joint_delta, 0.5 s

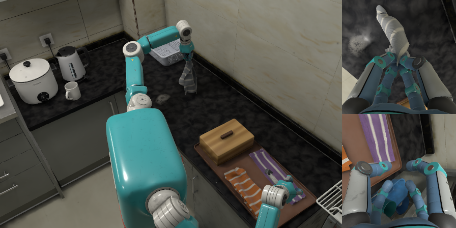R joints 37 48 -16 119 52 -75 87, 546 -230 161, 66 39 -64, 66 -70 26, 36, tips 0 -25 123, 24 0 123, 0 25 123, -25 0 123. L joints 74 105 -61 82 -83 91 26, 413 647 260, 13 15 -98, 86 48 19, 0, tips 0 6 124, 8 0 124, 0 -4 124, -4 0 126. Torso joints 331. Base. Camera -28 -786 1259, 15 71 -69, 96 -27 -7

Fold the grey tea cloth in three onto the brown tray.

R500500500500500500500501t500500500i500500500m500500500r500500500 L560496561560491581477500t500466468i456500449m500542446r547500442 B500500500
